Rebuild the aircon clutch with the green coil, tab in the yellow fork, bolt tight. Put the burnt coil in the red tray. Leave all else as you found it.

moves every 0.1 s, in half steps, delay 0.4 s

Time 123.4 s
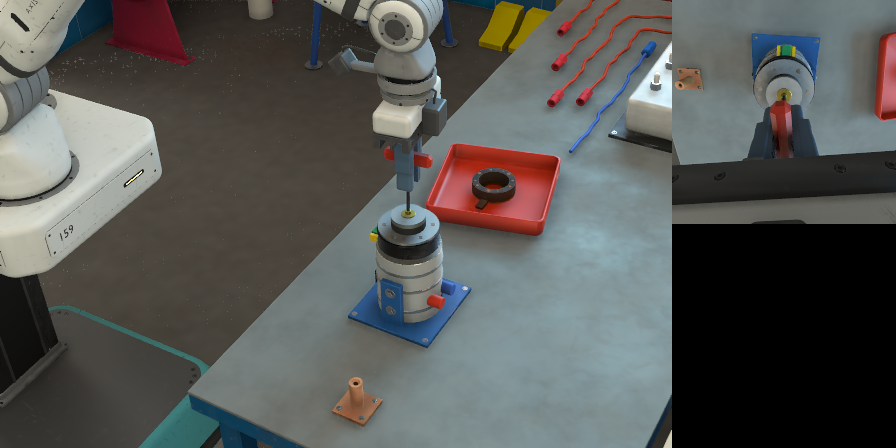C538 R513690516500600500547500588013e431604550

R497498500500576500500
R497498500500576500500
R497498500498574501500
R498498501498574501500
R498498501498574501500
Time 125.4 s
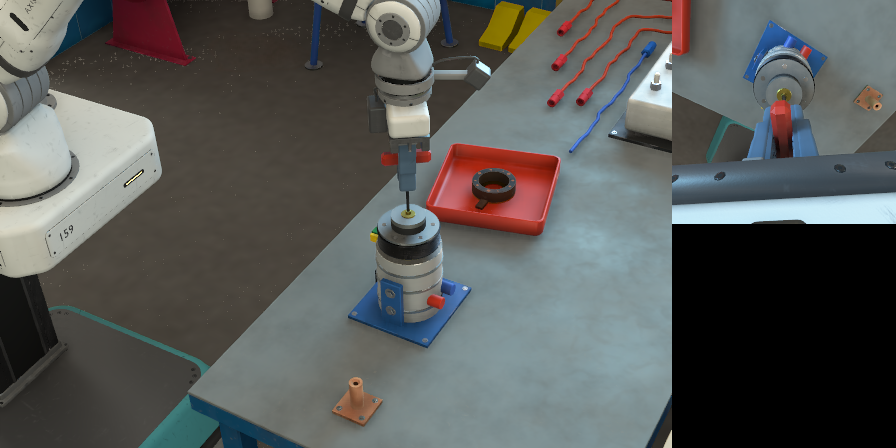C538 R512690516500600500498500400013e430604550

R500492500501492502500
R500486500501478502500
R500488500502440499500
R499494498502402499500
R499498498500380500500
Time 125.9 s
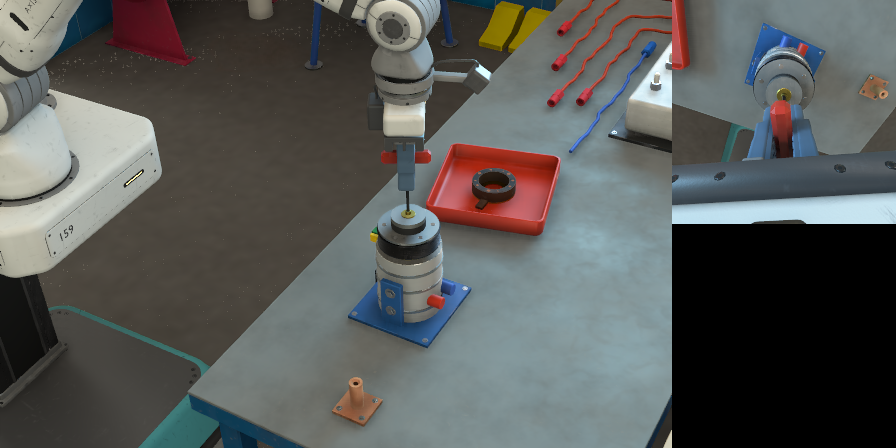C538 R512690516500600499491499400013e430604550

R499498498500376500500
R500498500501376502500
R500498500501376502500
R502500499501374502500
R500500500502374499500
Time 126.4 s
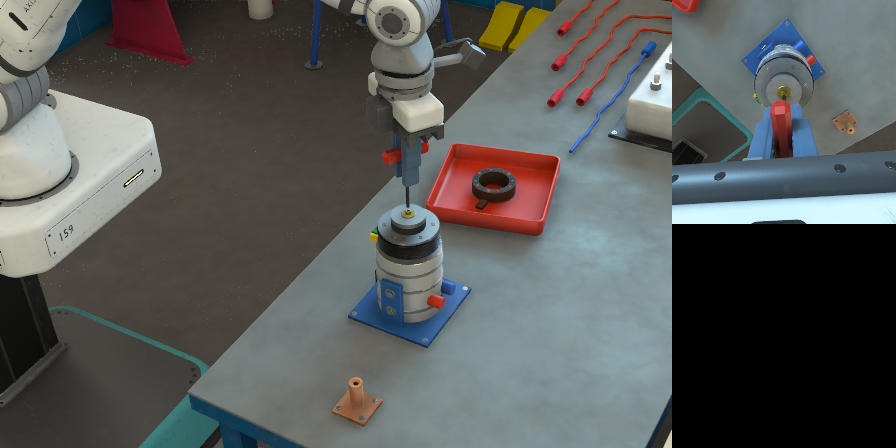C538 R512688516500600500550500414013e430603550

R500500500502376499500
R500500500500376500500
R502500499500376500500
R502498499501376502500
R500498500501376502500
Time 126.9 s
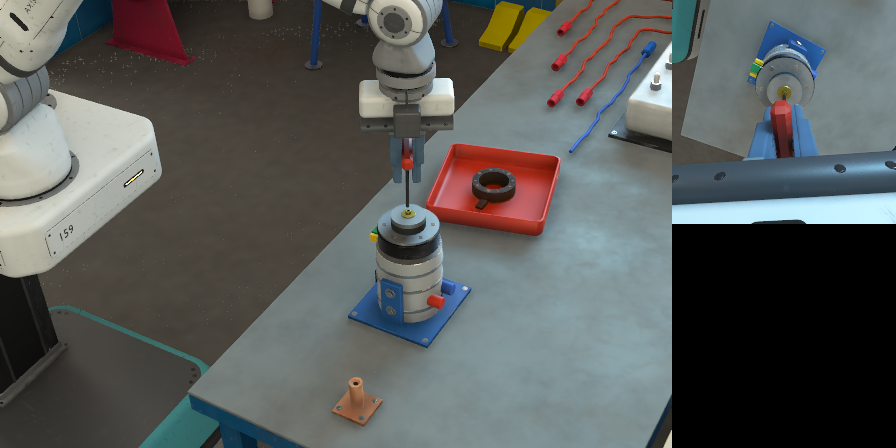C538 R513688516500600500600500507013e430604550

R501500502500374500500
R501500502500374500500
R501498502500374500500
R500498503500376500500
R500500503500376500500
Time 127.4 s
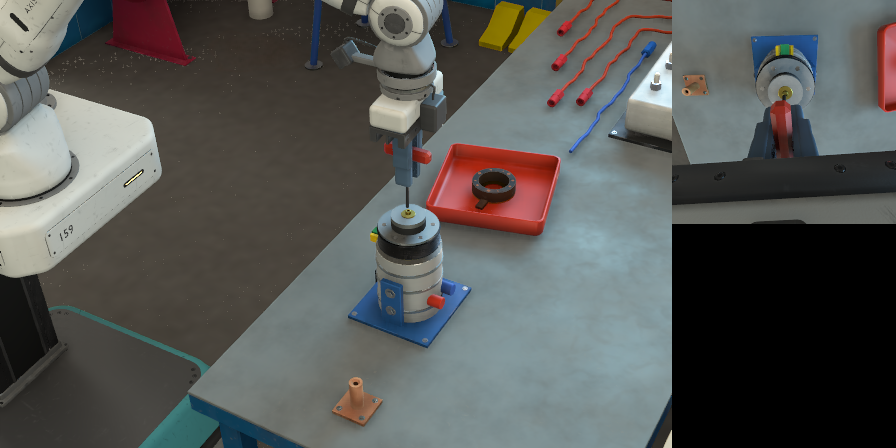C538 R513688516500600500538500592013e430604550

R498500501501376502500
R498500501501374502500
R498500501503374500500
R498500501502376499500
R500502500502376499500
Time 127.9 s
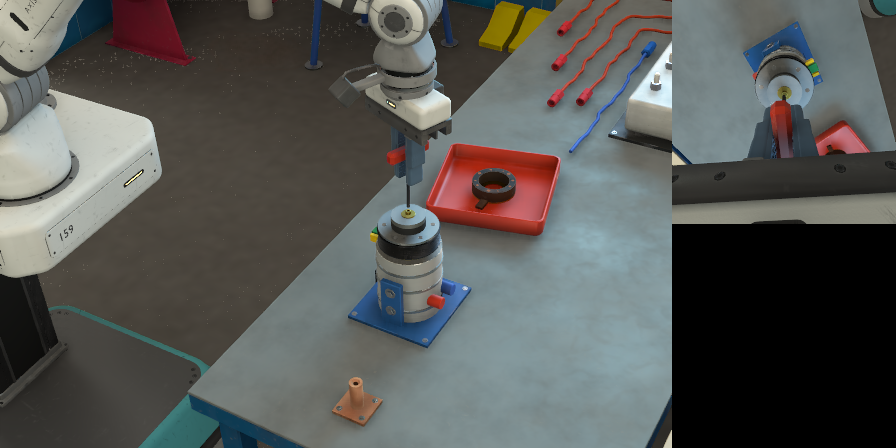C538 R513688516500600500434500575013e430604550

R498500501500384500500
R498500501500424500500
hold
R499498498500494500500
hold
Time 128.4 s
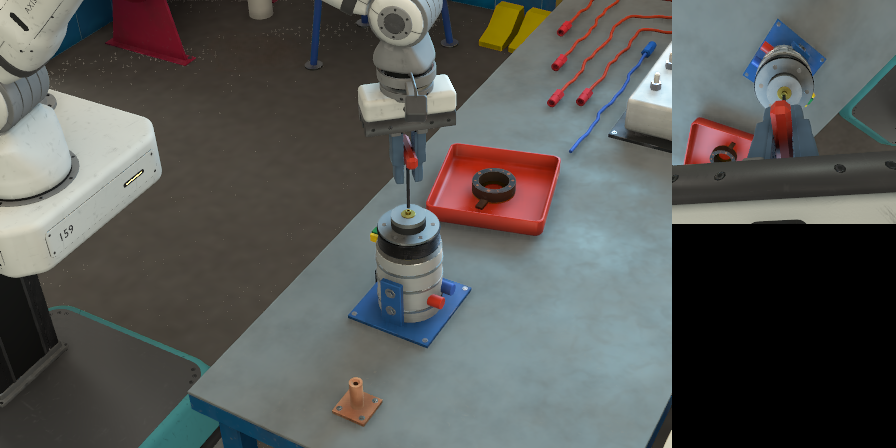C538 R513688516500600500403500474013e430604550

hold
R500502500500502500500
R501506502
R501510502500504500500
R500510500500504500500
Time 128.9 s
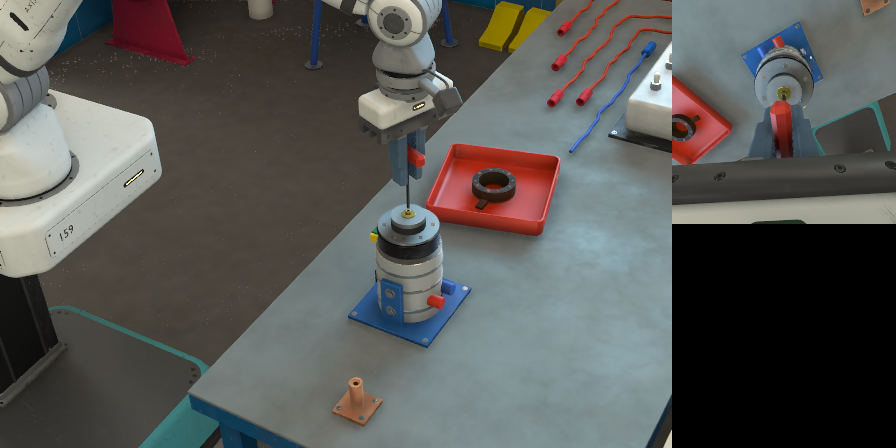C538 R513688516500600500418500443013e430604550

R500506500500506500500
R501502502500512500500
R502500499500534500500
R502498499499558498500
R502498499500572497500
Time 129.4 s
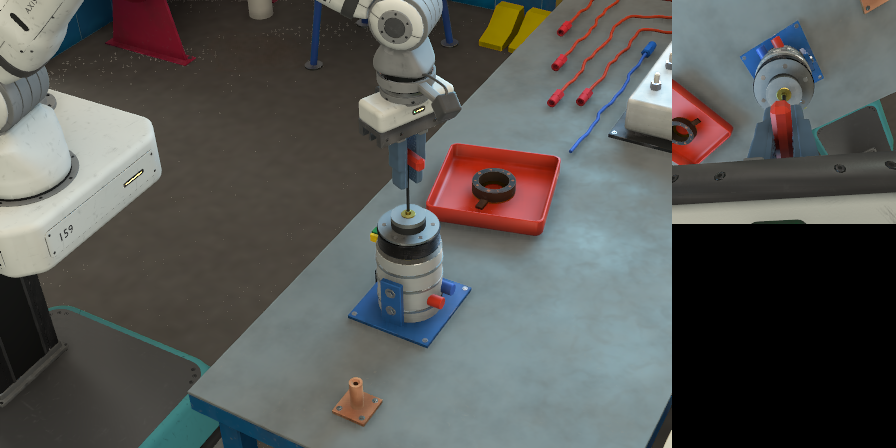C538 R513690516500600500416500445013e431604550

R503498500499576498500
R503498500499576498500
R503498500499574498500
R502498499499574498500
R502498499500574500500
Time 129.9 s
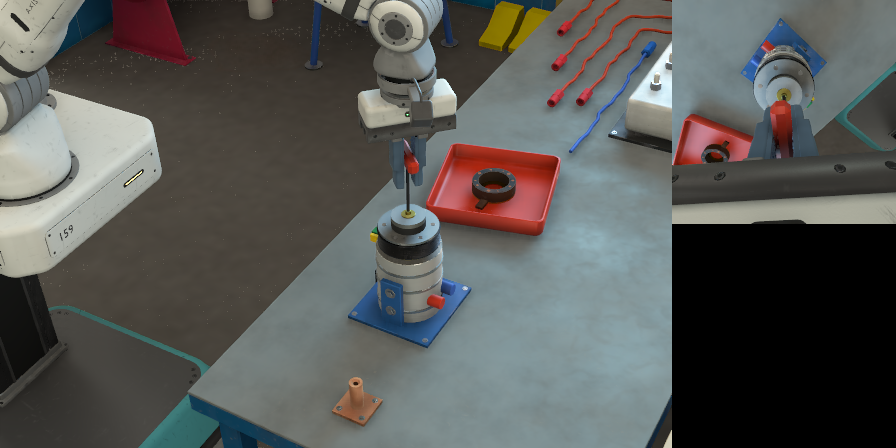C538 R513690516500600500401500485013e431604550

R502498499500576500500
R502498499499576498500
R502498499499576498500
R502498499499576498500
R502498499500576500500
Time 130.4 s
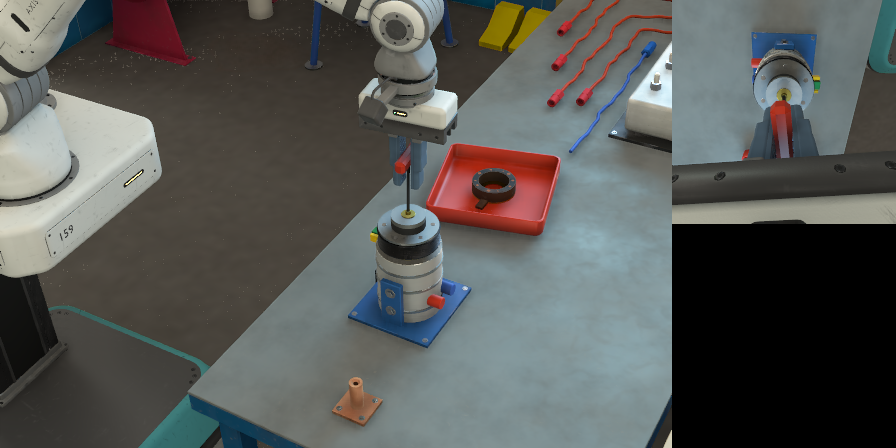C538 R513690516499600500413499549013e431604550

R502498499498574501500
R502498499498558501500
R500498500499540498500
R500498500499530498500
R500498500500530500500
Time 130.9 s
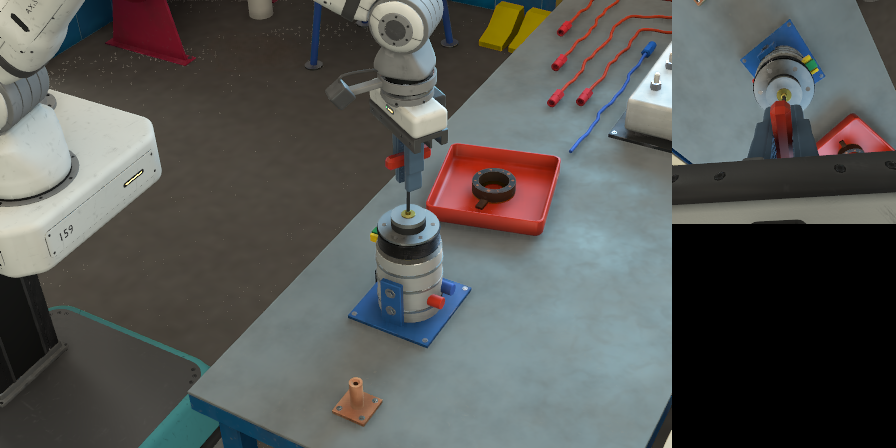C538 R513690516500600501461499592013e431604550

R502498499498530501500
R502498499500530500500
R500500500500492500500
hold
hold
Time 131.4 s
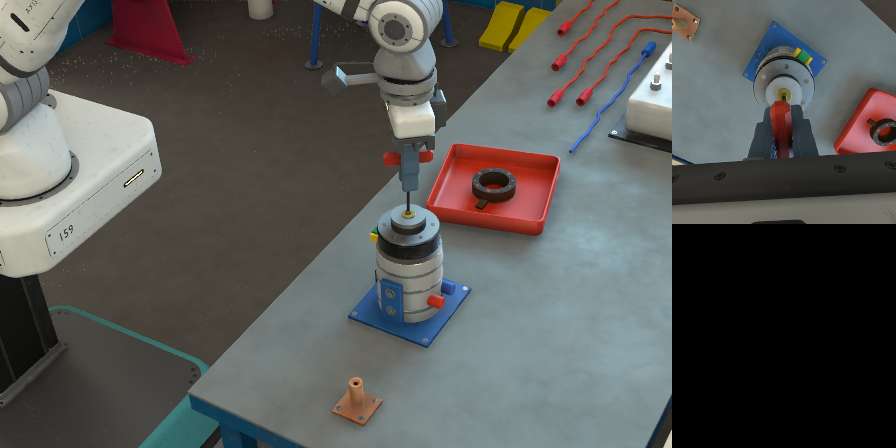C538 R513690516500600500492500600013e431604550

hold
hold
R500486500
R498470497500506500500
R490458480500524500500
R480460457500546500500
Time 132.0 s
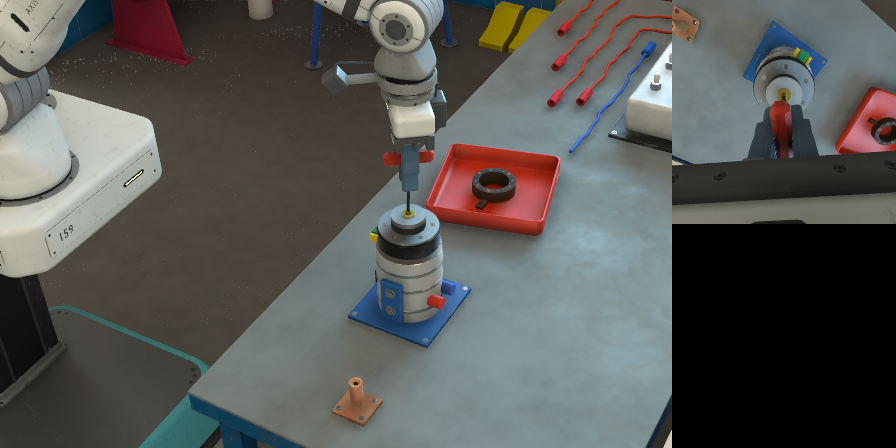C538 R513690516500600500491500600013e431604550

R470482430500574500500
R461508412500594500500
R461528407500604500500
R464538415497606500500
R467546422497606500500
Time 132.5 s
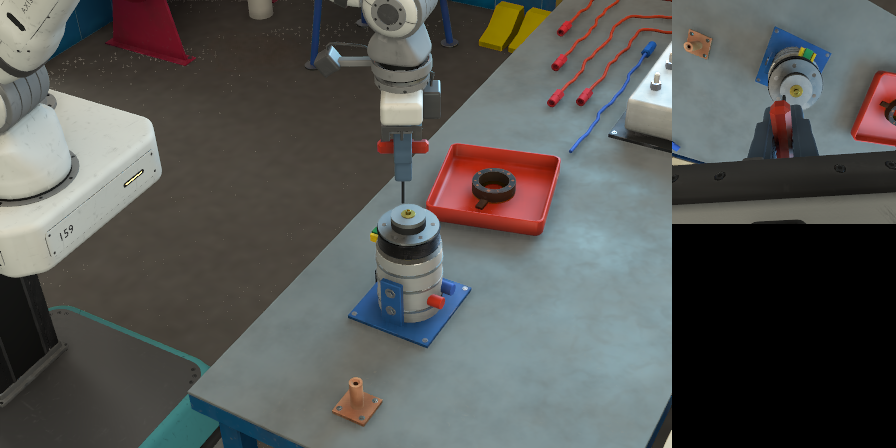C538 R511682510500600500513500599013e429603549

R468550427500606500500
R469556428500608500500
R470564430498608501500
R470574433498606501500
R472584436499598498500
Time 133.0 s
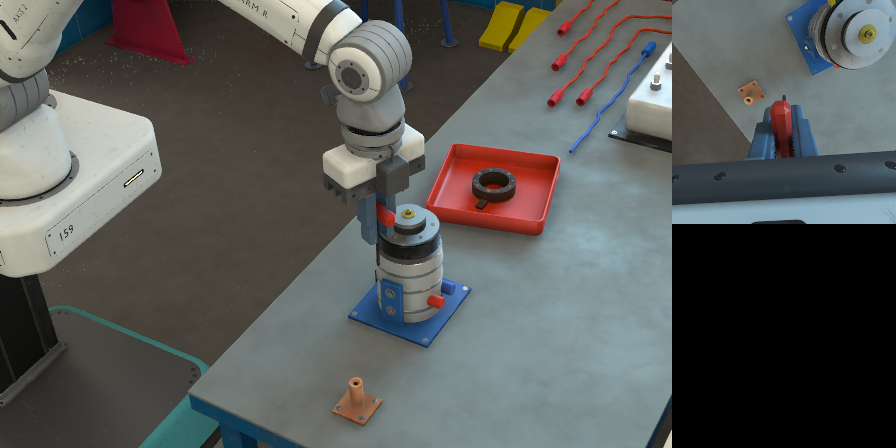C538 R501691488500600500588500548013e427606538

R479584456499576498500
R489576478500548500500
R495564494498522501500
R499558498
R501552502
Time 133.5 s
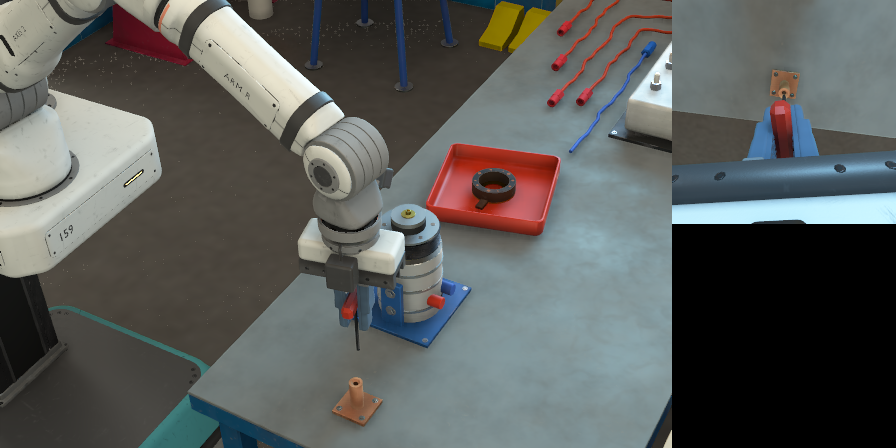C538 R494710471500600500592500460013e428614527

R501544502
R500526500
R500510500500500500532
hold
hold
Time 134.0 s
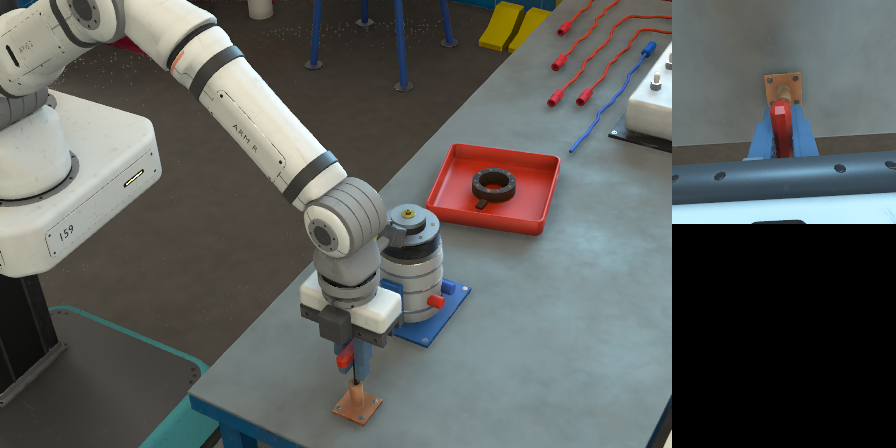C538 R493726469500600500585500447013e431621522

R500500500
hold
hold
hold
hold
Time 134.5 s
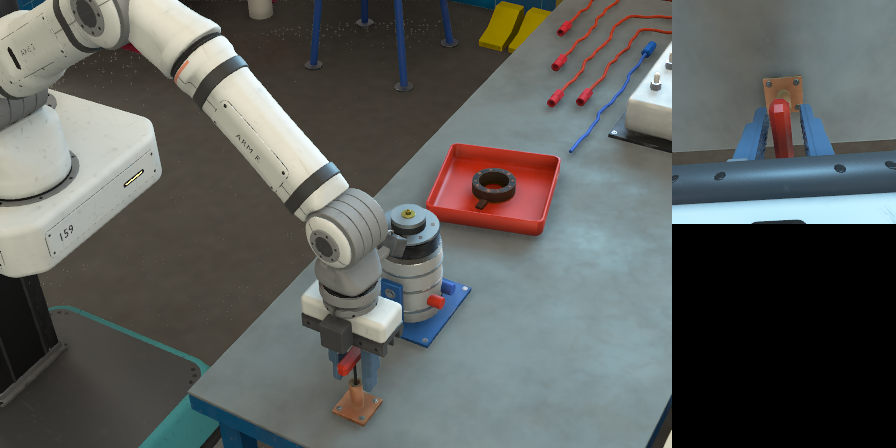C538 R493728469500600500585500447035e432623521

R500476500500500500535
R500448500
R498420501
R497406502
R489398508
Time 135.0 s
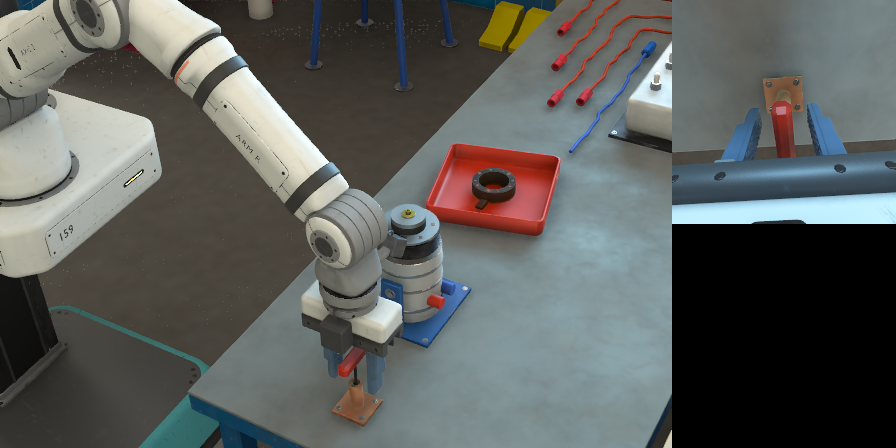C538 R493728469500600500585500447045e432623521

R480402517
R474434522
R472468523
R482492516
hold
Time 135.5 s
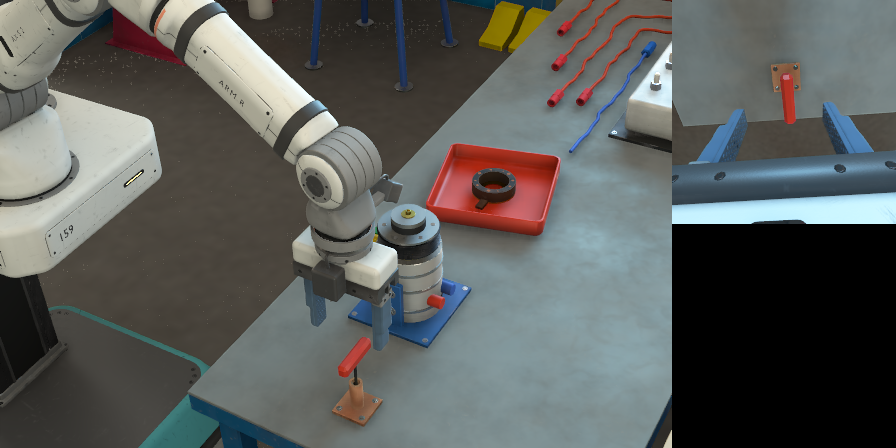C538 R492706470500600500585500447079e427614526

hold
hold
hold
hold
hold
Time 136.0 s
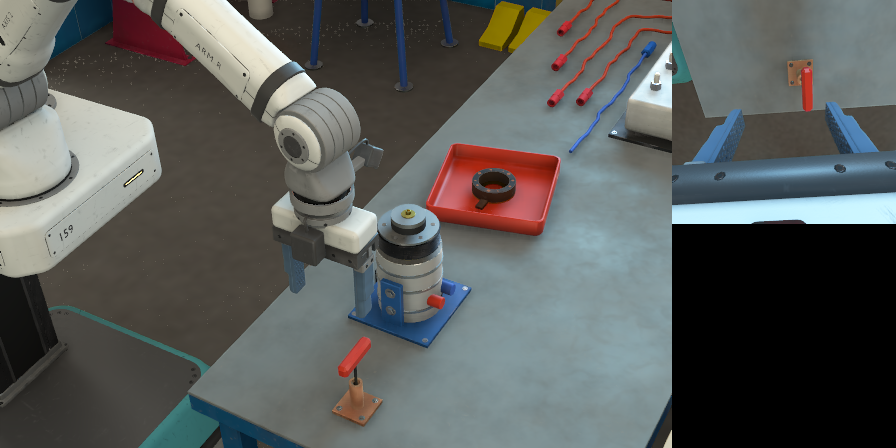C538 R487700474500600500585500447080e422607530

hold
hold
hold
hold
hold
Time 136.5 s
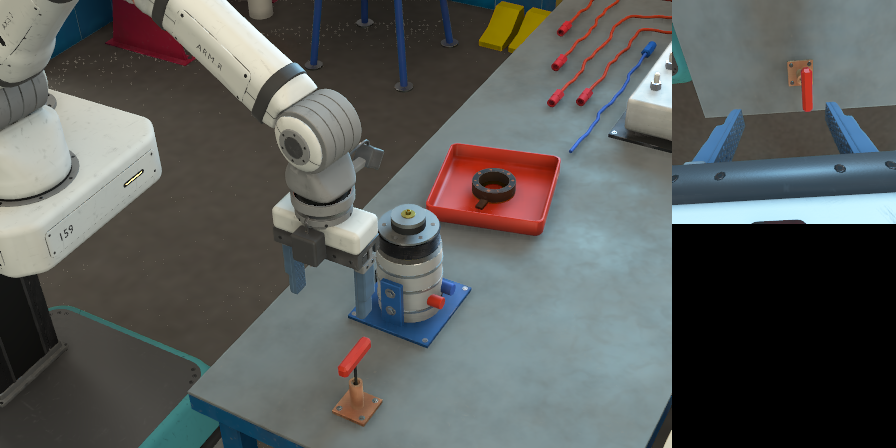C538 R487700474500600500585500447080e422607530

hold
hold
hold
hold
hold
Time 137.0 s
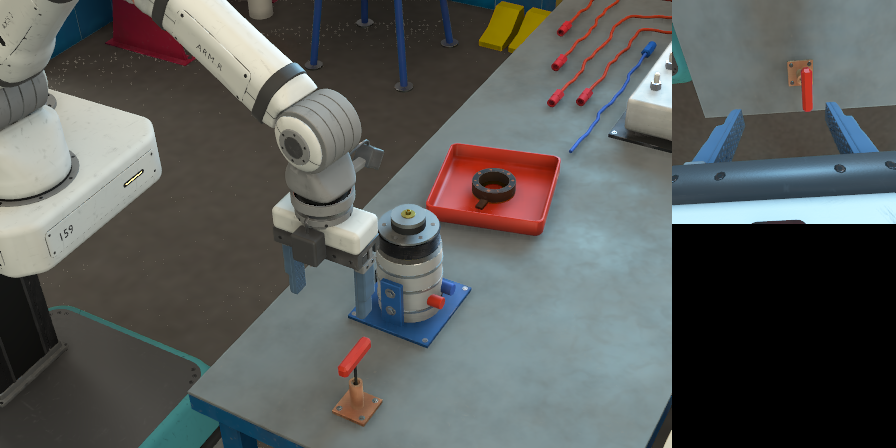C538 R487700474500600500585500447080e422607530

done
